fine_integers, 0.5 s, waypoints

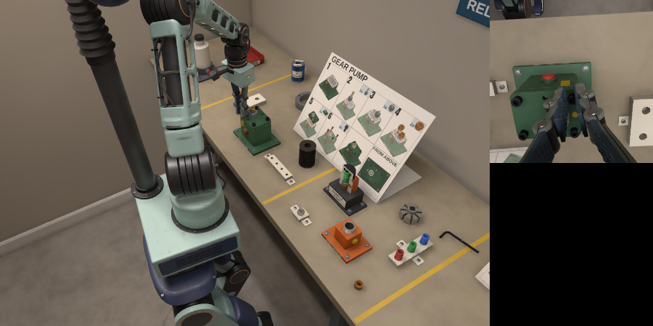R 291 382 981, 0 1 -100, -34 94 1, 12. Base. Camera -48 -648 1805, 22 67 -71, 93 -37 -6
29065,38191,98128,-5346,30934,86,1168,0,0,0

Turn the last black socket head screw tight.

29071,38683,98125,6590,30725,-31,0,-19,6,0
